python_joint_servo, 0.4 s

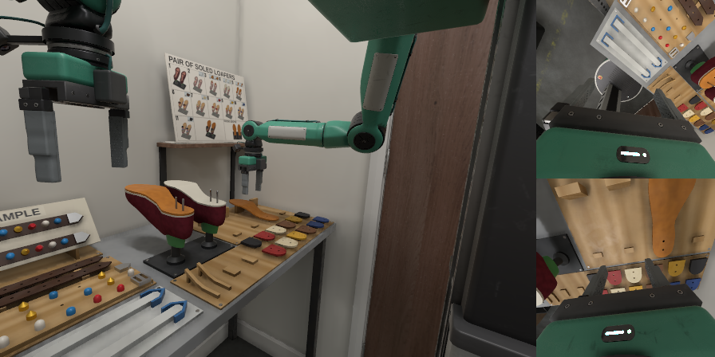R joints 12 31 -14 85 33 -91 8, 527 -400 143, 0 1 -100, 3 -100 -1, 70. L joints 47 52 -81 135 -127 89 -69, 340 193 301, 0 0 -100, 50 -86 0, 110. Torso joints 924. Base. Camera -37 343 353, 55 -82 -18, -83 -56 5
right.servo_j([0.204, 0.537, -0.239, 1.492, 0.572, -1.582, 0.137])
right.gripper.move(0.070)
left.servo_j([0.819, 0.916, -1.421, 2.352, -2.209, 1.559, -1.210])
left.gripper.move(0.110)
torso.move(0.924)
base.move(0.000, 0.000, 0.000)

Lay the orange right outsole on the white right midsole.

right.servo_j([0.230, 0.569, -0.217, 1.230, 0.608, -1.395, -0.035])
